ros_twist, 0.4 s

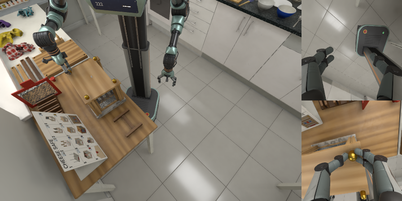R 301 -326 1039, -1 1 -100, -77 -64 0, 15, tips 0 -17 145, 12 15 146, -12 16 147. L 114 289 829, 0 0 -100, 1 -100 0, 90, tips 0 54 145, 12 -53 147, -12 -53 147. Base. Camera 816 324 1734, -50 -12 -86, -20 98 -2

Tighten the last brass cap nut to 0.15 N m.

right_twist: {linear: {x: -0.005, y: 0.002, z: 0.001}, angular: {x: 0.00, y: 0.00, z: 1.79}}
right_gripper: {position: 0.026}
right_thumb: {thumb_x: 0.000, thumb_y: -0.018, thumb_z: 0.002}
right_index: {index_x: 0.000, index_y: 0.019, index_z: 0.002}
right_middle: {middle_x: 0.000, middle_y: 0.018, middle_z: 0.002}
left_twist: {linear: {x: 0.000, y: 0.000, z: 0.000}, angular: {x: 0.00, y: 0.00, z: 0.00}}
left_gripper: {position: 0.090}
left_thumb: {thumb_x: 0.000, thumb_y: 0.000, thumb_z: 0.000}
left_index: {index_x: 0.000, index_y: 0.000, index_z: 0.000}
left_middle: {middle_x: 0.000, middle_y: 0.000, middle_z: 0.000}
cmd_vel: {linear: {x: 0.000, y: 0.000}, angular: {z: 0.000}}
